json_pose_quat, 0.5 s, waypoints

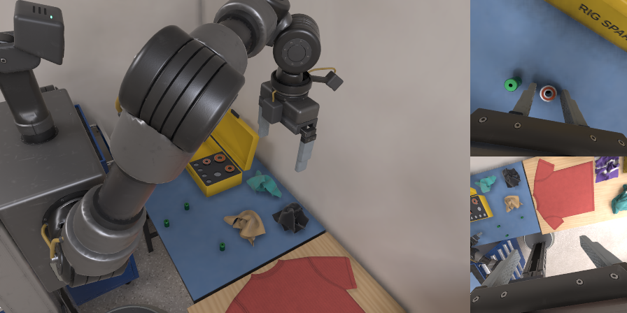R 446 -281 656, 0 0 -100, 0 -100 0, 110. L 396 419 20, 19 5 -98, 25 -97 0, 45. Base. Camera 88 -672 1072, 41 64 -65, 85 -52 3
{"right": {"position": [0.446, -0.281, 0.656], "rotation": [0.000, -1.000, 0.000, 0.000], "gripper": 0.110}, "left": {"position": [0.396, 0.419, 0.020], "rotation": [0.012, -0.987, -0.126, -0.096], "gripper": 0.045}, "base": [0.000, 0.000, 0.000]}

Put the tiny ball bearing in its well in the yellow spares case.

{"left": {"position": [0.396, 0.420, 0.018], "gripper": 0.041}, "base": [0.000, 0.000, -0.001]}
